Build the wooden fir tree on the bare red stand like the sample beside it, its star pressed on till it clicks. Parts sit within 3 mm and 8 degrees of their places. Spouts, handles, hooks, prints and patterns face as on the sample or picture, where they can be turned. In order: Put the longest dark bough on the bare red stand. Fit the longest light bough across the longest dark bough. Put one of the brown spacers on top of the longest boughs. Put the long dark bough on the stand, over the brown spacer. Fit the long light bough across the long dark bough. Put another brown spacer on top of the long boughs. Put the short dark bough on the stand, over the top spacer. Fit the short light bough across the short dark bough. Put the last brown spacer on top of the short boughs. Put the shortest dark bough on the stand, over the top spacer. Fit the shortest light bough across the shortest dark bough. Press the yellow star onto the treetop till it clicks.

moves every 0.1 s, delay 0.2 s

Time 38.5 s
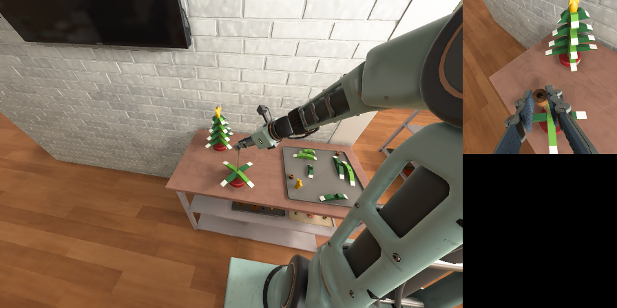C545 R507611368444571543562501579023e542507269

hold
R500506500
R500513500
R500521500
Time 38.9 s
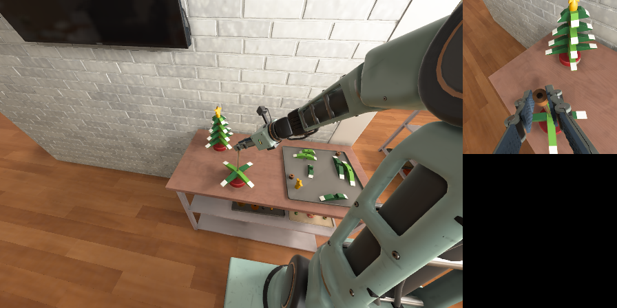C545 R507612368444571543562500579023e542507269

R500527500
R500532500
R500534500e517510525
R500535500
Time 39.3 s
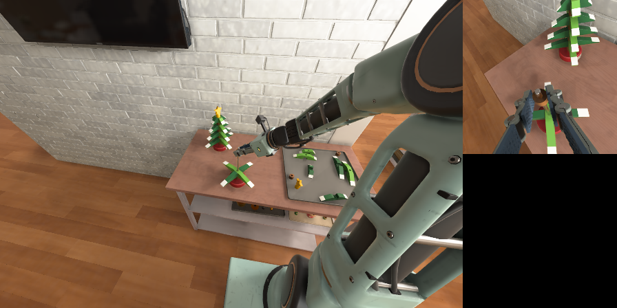C545 R507622368444571543562501579023e545509275

R500536500
R500535500
R500532500
R500526500
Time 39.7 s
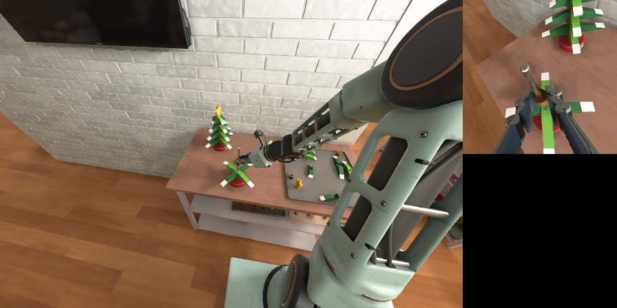C545 R507637368444570543562501579023e552514287

R500520500
R500513500
R500508500
hold
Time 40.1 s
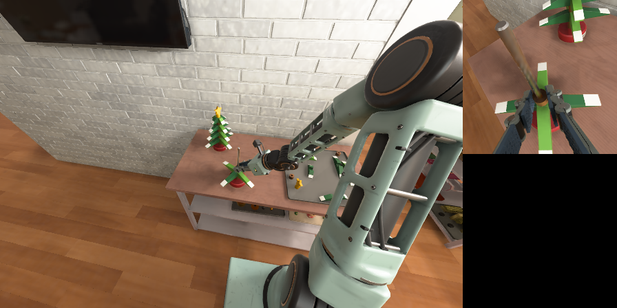C545 R507648368444570544562500579023e557521296

hold
hold
R500500500500500500519
hold
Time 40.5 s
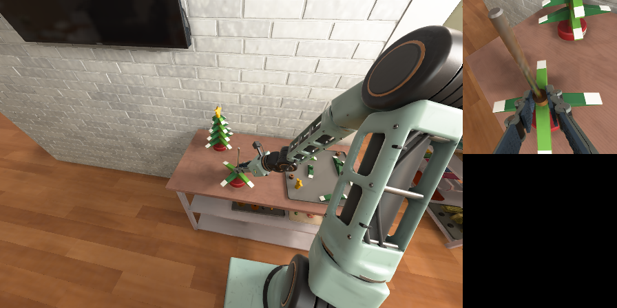C545 R507649368444570544562500579023e558522298

hold
hold
hold
hold
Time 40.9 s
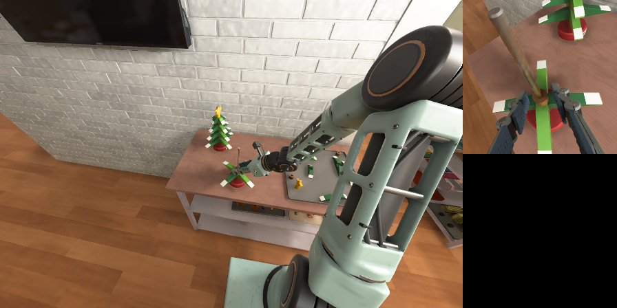C545 R507649368444570544562500579042e558522298

R505493495
R513486491
R526483490500501500500
R538485492500503500500
R547489495500506500500
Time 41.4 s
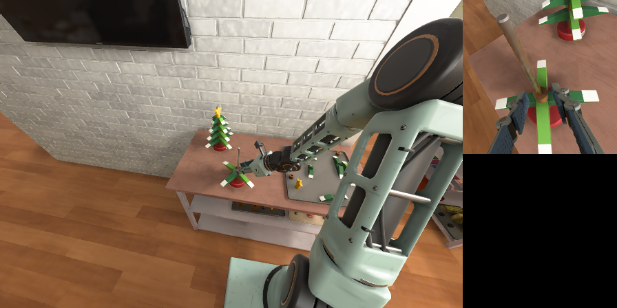C545 R510646366444570544562500579042e558519294

R549494498501509501489
R551498501501512501500
R552499502501514501500
R552500503501514501500
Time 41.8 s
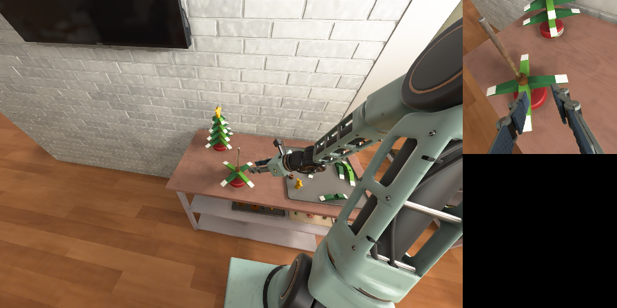C545 R529641364448570549568500573042e560516286

R553501503501514501500
R553502503501514500500
R551502503501514500500
R552503504501515500500
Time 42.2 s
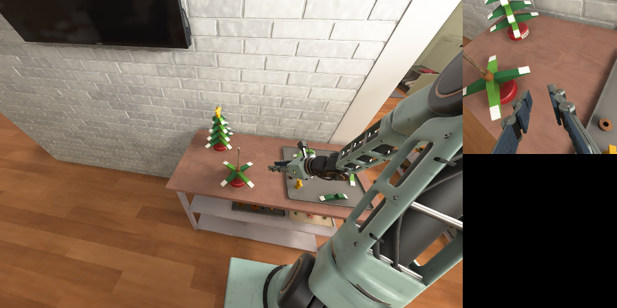C545 R551641365458568560582500557031e565516283

R552503505501515500500
R553503505501515500500e516506498
R553503505501515500500
R552504505501515500500
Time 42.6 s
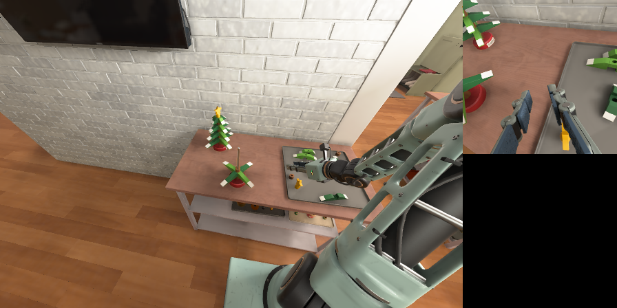C545 R574642366471567568592500538031e571518283

R551505505501514500500
R552505506502515500500
R553506506502515500500
R552507506501515499500
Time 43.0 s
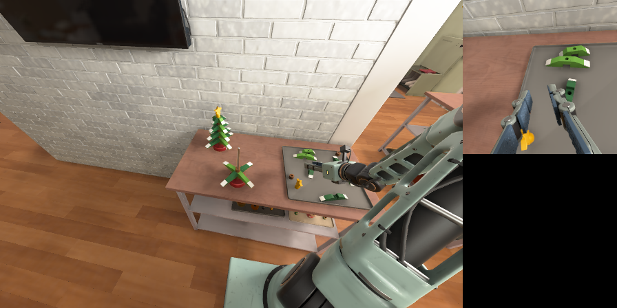C545 R596644369486566574598501518031e578522283

R551507507501515499500
R551507507501515499500
R550508507501514500500
R548510507501511500500
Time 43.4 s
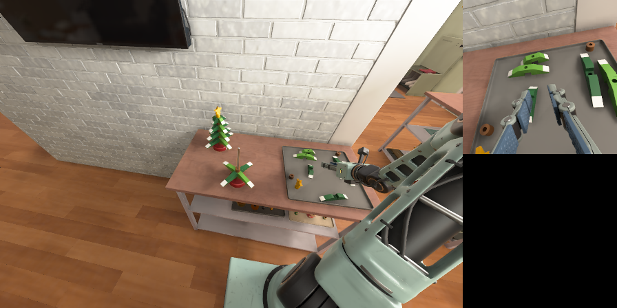C545 R619647372503564576600500496031e584527286

R544511508501508499500
R533510507
R523509505
R512506502
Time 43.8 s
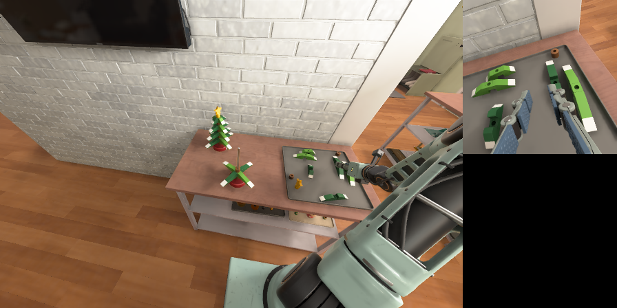C545 R640652375515563576598501480031e591535289

hold
hold
R499500500500501500500
hold
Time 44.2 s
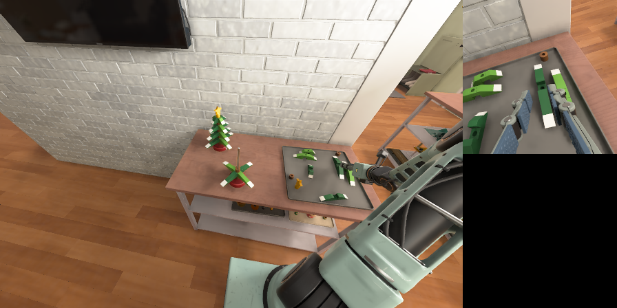C545 R646654376516563576598500479031e594539290

R500505503
R501515506
R502524509
R502526509
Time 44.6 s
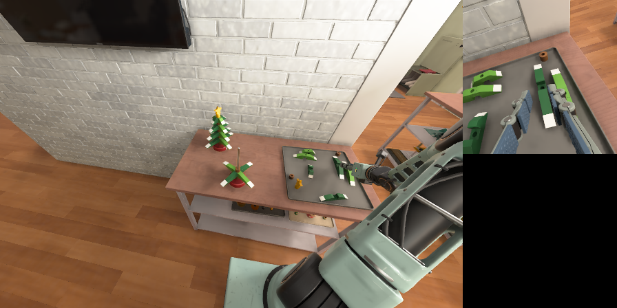C545 R646655377517563576598500478031e595539291

R502522508
R502517506
R501511504
hold
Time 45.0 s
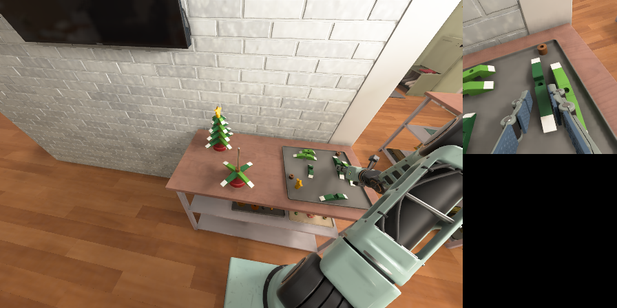C545 R647665380517563576598500478031e598548295

hold
hold
R499500500500500500469
hold
